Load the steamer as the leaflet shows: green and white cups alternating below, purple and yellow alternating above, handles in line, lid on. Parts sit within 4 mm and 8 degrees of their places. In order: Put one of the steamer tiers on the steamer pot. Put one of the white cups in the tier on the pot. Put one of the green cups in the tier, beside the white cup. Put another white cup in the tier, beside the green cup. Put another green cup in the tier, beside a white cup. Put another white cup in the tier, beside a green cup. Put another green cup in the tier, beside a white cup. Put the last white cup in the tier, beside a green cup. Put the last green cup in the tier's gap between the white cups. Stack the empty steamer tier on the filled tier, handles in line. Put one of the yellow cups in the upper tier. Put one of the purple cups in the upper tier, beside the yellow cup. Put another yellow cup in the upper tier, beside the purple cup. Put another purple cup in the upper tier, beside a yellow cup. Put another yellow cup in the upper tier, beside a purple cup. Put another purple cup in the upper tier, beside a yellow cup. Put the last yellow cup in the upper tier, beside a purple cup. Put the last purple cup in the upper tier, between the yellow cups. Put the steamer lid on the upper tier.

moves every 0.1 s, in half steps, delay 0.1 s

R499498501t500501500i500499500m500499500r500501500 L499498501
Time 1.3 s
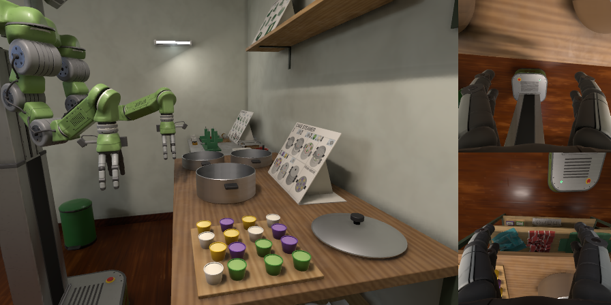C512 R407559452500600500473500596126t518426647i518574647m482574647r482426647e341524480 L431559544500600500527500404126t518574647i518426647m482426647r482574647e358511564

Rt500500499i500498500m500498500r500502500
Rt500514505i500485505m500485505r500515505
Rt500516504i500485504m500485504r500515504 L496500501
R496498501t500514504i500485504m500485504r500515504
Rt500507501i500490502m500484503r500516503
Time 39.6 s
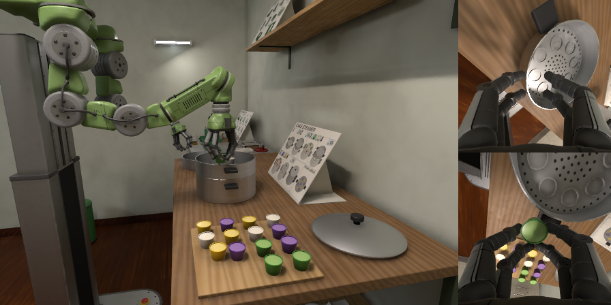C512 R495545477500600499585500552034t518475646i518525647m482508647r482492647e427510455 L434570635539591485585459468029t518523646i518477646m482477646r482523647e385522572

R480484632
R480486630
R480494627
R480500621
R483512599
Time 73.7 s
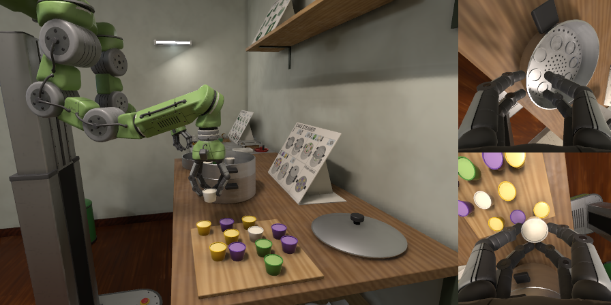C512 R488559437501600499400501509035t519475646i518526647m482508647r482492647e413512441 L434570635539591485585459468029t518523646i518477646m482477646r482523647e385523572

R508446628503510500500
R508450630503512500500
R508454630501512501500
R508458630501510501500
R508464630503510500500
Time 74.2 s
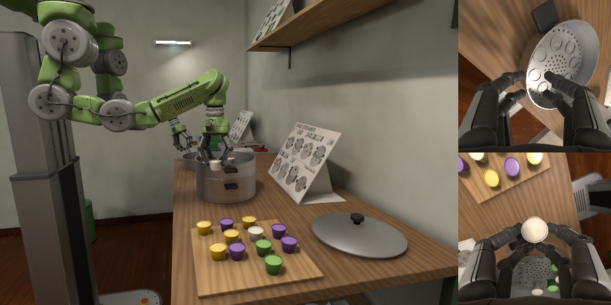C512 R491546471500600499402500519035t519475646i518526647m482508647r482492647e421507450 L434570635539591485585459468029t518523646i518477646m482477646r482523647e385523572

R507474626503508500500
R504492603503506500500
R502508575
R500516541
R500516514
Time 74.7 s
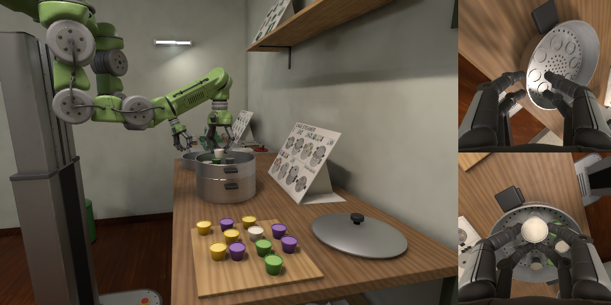C512 R493545495499600499403500523035t519475646i518526647m482508647r482492647e428506460 L434570635539591485585459468029t518523646i518477646m482477646r482523647e385523572

hold
R497502497
hold
hold
R501520499
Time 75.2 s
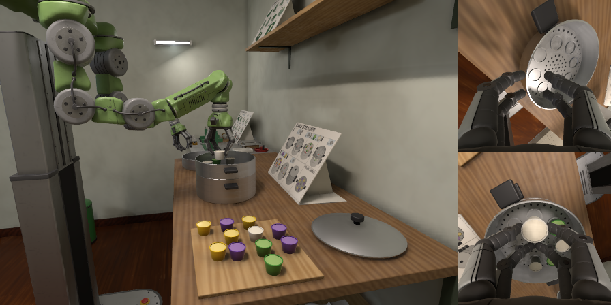C512 R493547495500600500403500523035t519475646i518526647m482508647r482492647e428507460 L434570635539591485585458468029t518523646i518477646m482477646r482523647e385523572

R501540499
R500554497
R499554496
R499546496
R499536499
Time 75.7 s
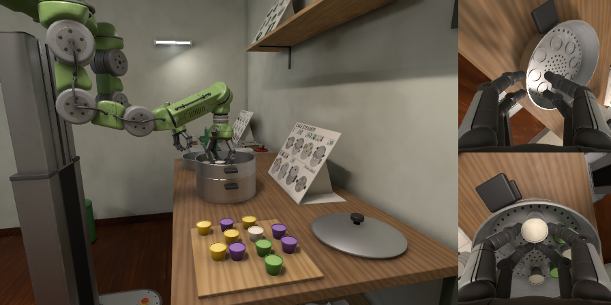C512 R493558495499600500403499523035t519475646i518526647m482508647r482492647e428513460 L434570635539591485585459468029t518523646i518477646m482477646r482523647e385523572

R499524499500500497500
R499514499
R497506497
hold
hold
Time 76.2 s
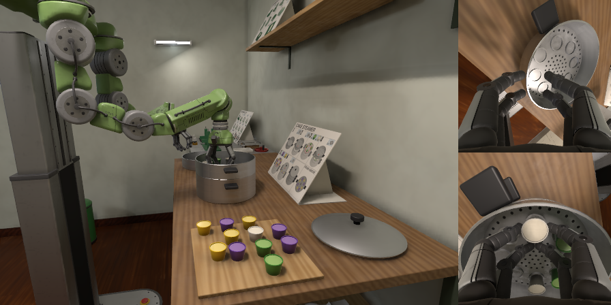C512 R493563496500600500403500523035t519475646i518526647m482508647r482492647e427517460 L434570635539591485585458468029t518523646i518477646m482477646r482523647e385523572

Rt500489500i500508500
Rt500484499i500510500
Rt500483499i500510500
Rt500496500i500504500
Rt499505501i500499500
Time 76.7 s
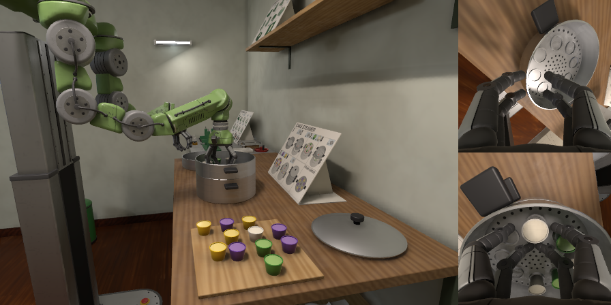C512 R494563495500600500403500523060t519459645i518535647m482508647r482492647e427517460 L434570635539591485585458468029t518523646i518477646m482477646r482523647e385523572

Rt499508501
hold
Ri500499499
hold
hold
R500472494
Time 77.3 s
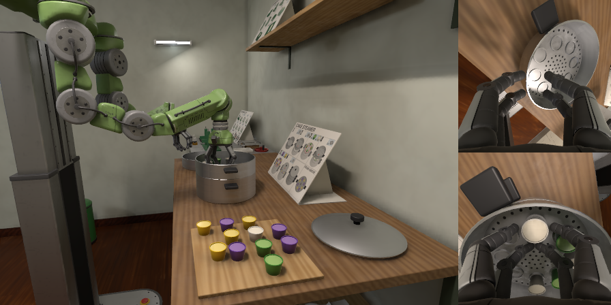C512 R493563495500600500403501523050t518467646i518533646m482508647r482492647e427517460 L434570635539591485585458468029t518523646i518477646m482477646r482523647e385523572

R502442487500498500500
R508418468500488500500
R513414444501474501500
R522432413500462503500
R527460389499452501500
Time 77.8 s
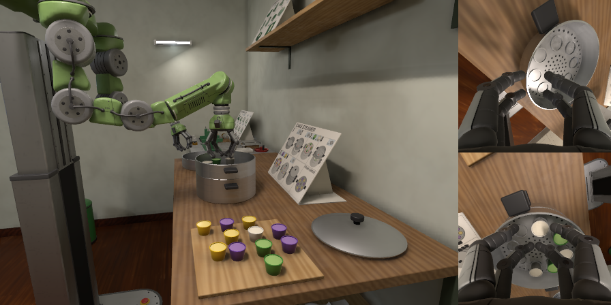C512 R497545485500600501400500507050t518467646i518533646m482508647r482492647e428506456 L434570635539591485585458468029t518523646i518477646m482477646r482523647e385523572

R530488375499448501500e503466456 Le501502501
R532508374500448500500
R533524375500446500500
R532534376499446499500
R530540378499446499500
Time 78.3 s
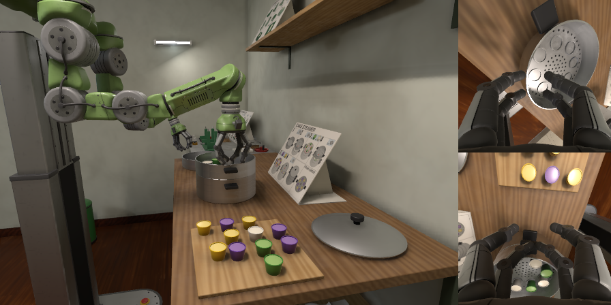C512 R505548453499600501408500460050t518467646i518533646m482508647r482492647e430502445 L434570635539591485585458468029t518523646i518477646m482477646r482523647e385523572

R530544381499448499500
R530546381499448499500
R530546381499448499500
R531546379499446499500
R531546379499446499500
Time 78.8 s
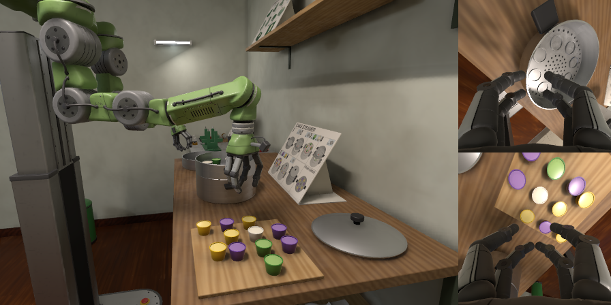C512 R512559425499600501433500425050t518467646i518533646m482508647r482492647e436502436 L434570635539591485585458468029t518523646i518477646m482477646r482523647e385523572

R531544382500448497500
R530546383499450496500
R530544386499458496500
R527540392497468497500e547502445 Le501498501
R522532410497482497500e539502452 Le501496501
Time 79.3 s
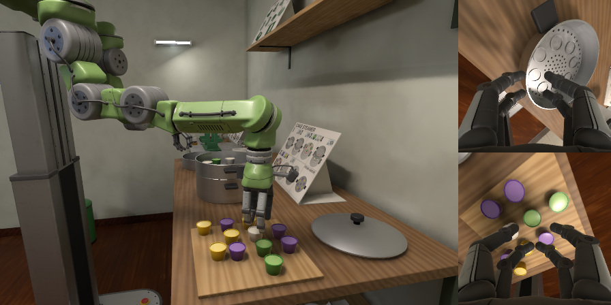C512 R520572391498600501473500404050t518467646i518533646m482508647r482492647e450500419 L434570635539591485585458468029t518523646i518477646m482477646r482523647e385523572

R517524434
R511512459
R505506479
R502502493
hold
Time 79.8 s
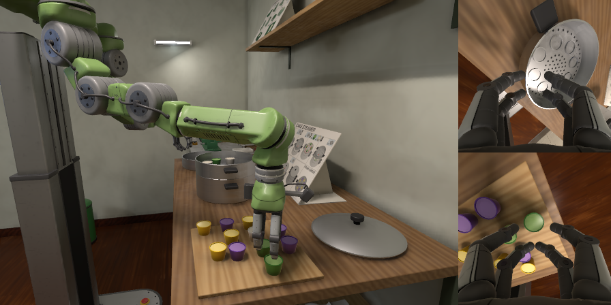C512 R523576381499600500476500403050t518467646i518533646m482508647r482492647e455498413 L434570635539591485585458468029t518523646i518477646m482477646r482523647e385523572

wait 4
R499498501
hold
hold
hold
R496518504
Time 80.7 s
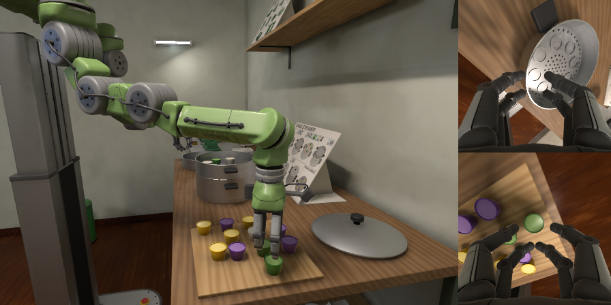C512 R523576381500600500475500403050t518467646i518533646m482508647r482492647e455498413 L434570635539591485585459468029t518523646i518477646m482477646r482523647e385523572

R494536506
R494544503
R497536500
R497526500501500499500
R497514500
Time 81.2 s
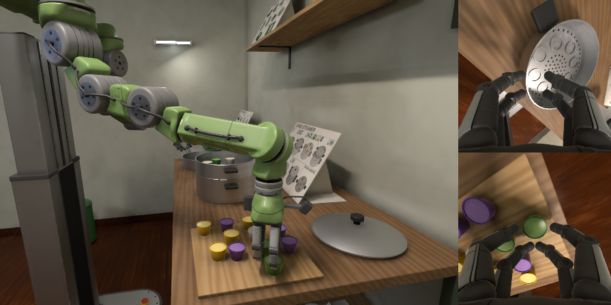C512 R523585382499600500475500403050t518467646i518533646m482508647r482492647e456501413 L434570635539591485585459468029t518523646i518477646m482477646r482523647e385523572

hold
hold
hold
Rt500508500i500491500
hold
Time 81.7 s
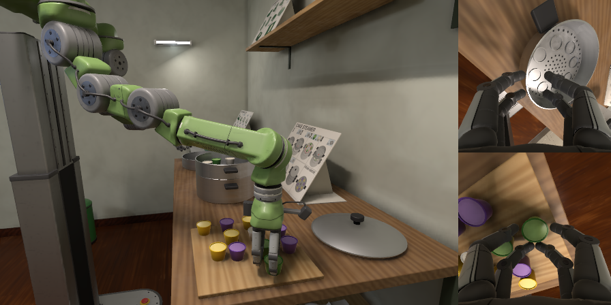C512 R523586382500600500475500403046t518469646i518532646m482508647r482492647e455502413 L434570635539591485585459468029t518523646i518477646m482477646r482523647e385523572

Ri500493500
Rt500503500
Rt500504500i500495500
Rt500506500i500493500
Rt500507499i500491499
Rt500508498i500489498
Ri500488497
Rt500508497
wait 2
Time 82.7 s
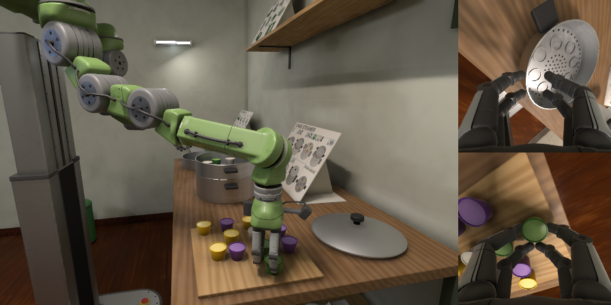C512 R523586382500600500475500403035t518475647i518526648m482508647r482492647e455502413 L434570635539591485585459468029t518523646i518477646m482477646r482523647e385523572

R495470510
R495440524
R492418552500506500500
R484412582500514500500
R479418606499522501500
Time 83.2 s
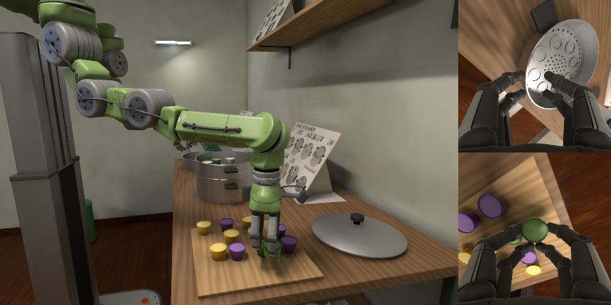C512 R522576387500600500474500403035t518475647i518526648m482508647r482492647e451502417 L434570635539591485585459468029t518523646i518477646m482477646r482523647e385523572

R478428620500526503500
R480442627501530501500
R478450628501530501500
R477456630501530501500
R478458631501530501500
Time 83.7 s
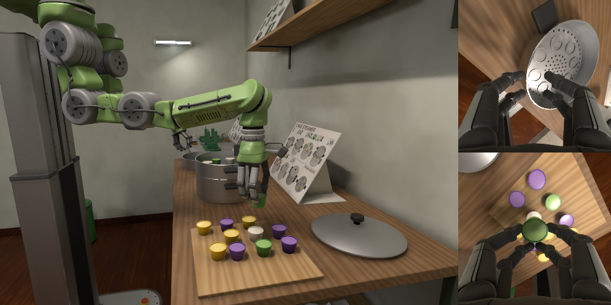C512 R517557421501600499450500413035t518475647i518526648m482508647r482492647e440503435 L434570635539591485585459468029t518523646i518477646m482477646r482523647e385523572

R477462632503530503500
R477464632501528501500
R477464635501530501500
R477466635501530501500
R477468632501530501500
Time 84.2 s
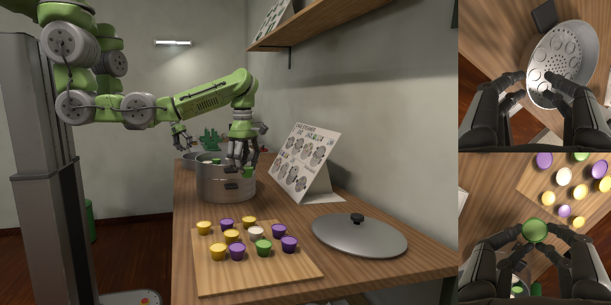C512 R512548456500600499429500430035t518475647i518526648m482508647r482492647e437502448 L434570635539591485585459468029t518523646i518477646m482477646r482523647e385523572

R477472632503528500500
R477480632503524500500
R478488625501520501500
R480502601501512501500
R485512572
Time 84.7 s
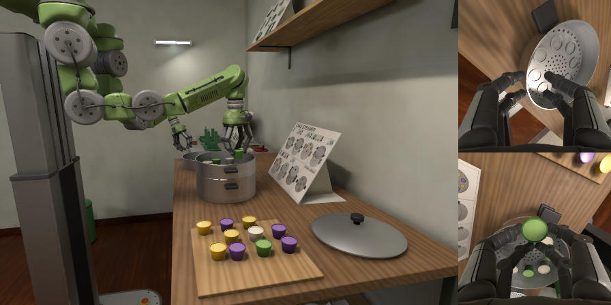C512 R506543490500600499415499447035t518475647i518526648m482508647r482492647e438501462 L434570635539591485585459468029t518523646i518477646m482477646r482523647e385523572

R492518538
R495516515
hold
R497502497501500499500
hold
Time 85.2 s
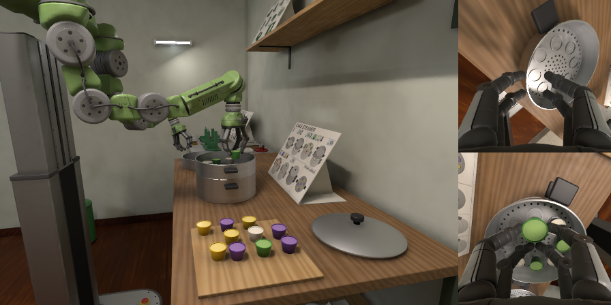C512 R505547498500600499415499447035t518475647i518526648m482508647r482492647e438503464 L434570635539591485585459468029t518523646i518477646m482477646r482523647e385523571

hold
hold
hold
R500498494
R499498493
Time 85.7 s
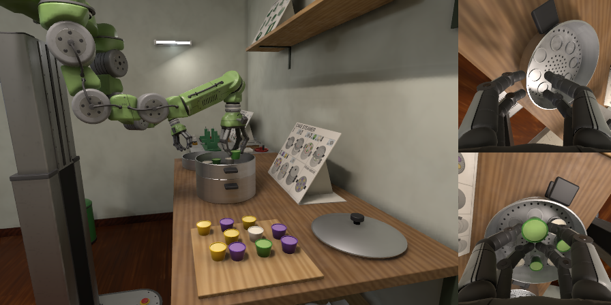C512 R505547498500600500415500447035t518475647i518526648m482508647r482492647e438504464 L434570635539591485585458468029t518523646i518477646m482477646r482523647e385523572

hold
hold
hold
R497518497
R499538496
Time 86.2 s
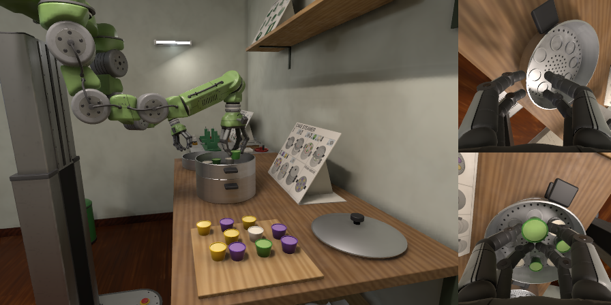C512 R505548497500600500415500447035t518475647i518526648m482508647r482492647e438504464 L434570635539591485585458468029t518523646i518477646m482477646r482523647e385523572

R499552496
R500552497501502499500
R499546499
R497536497
R497522497
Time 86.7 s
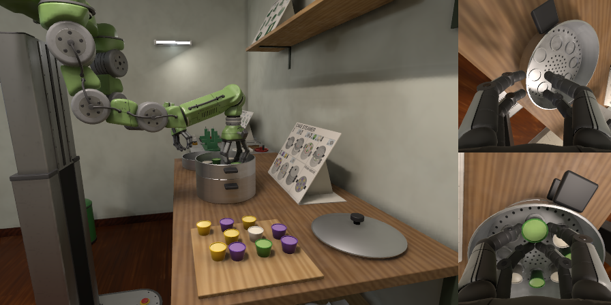C512 R505561497500600500415500448035t518475647i518526648m482508647r482492647e437511463 L434570635539591485585459468029t518523646i518477646m482477646r482523647e385523572

R497512497500500500500
hold
R499500499
R500500497
hold
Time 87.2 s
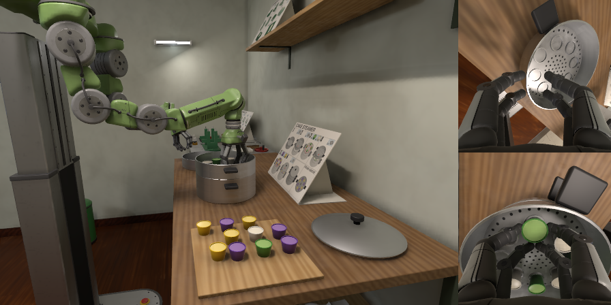C512 R505563497500600500415500448034t518475647i518526648m482508647r482492647e437512463 L434570635539591485585458468029t518523646i518477646m482477646r482523647e385523572

Rt500490500i500506500
Rt500483499i500510500
Rt500483499i500511500
Rt500494500i500506500
Rt500505501i500500499
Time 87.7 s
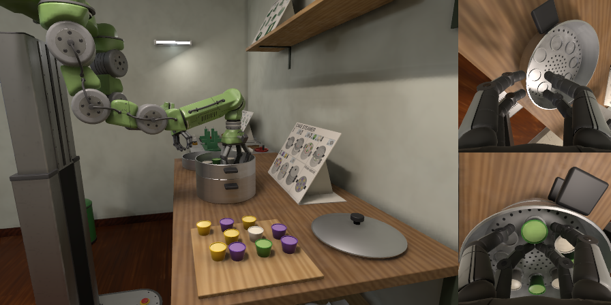C512 R506563497500600500415500448061t518459646i518536647m482508647r482492647e437512463 L434570635539591485585458468029t518523646i518477646m482477646r482523647e385523572

Rt500508501i500497500
Rt500506500i500498499
R497498497
hold
hold
R499472496
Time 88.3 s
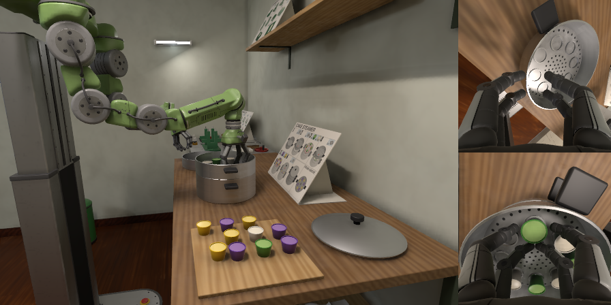C512 R505563497500600500415500448050t518467647i518533646m482508647r482492647e437512463 L434570635539591485585458468029t518523646i518477646m482477646r482523647e385523572

R499442490500498500500
R502420476500494500500
R503416456500490500500
R509432431500486500500
R512456408499484501500
